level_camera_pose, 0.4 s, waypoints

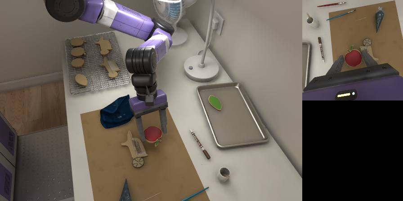R 8 703 450, 13 94 -33, -92 0 -39, 67. Camera 774, 0 76 65, 100 0 0
R502676363513594467408500461067

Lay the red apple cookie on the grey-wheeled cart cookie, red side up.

R488679358510594466404500473065
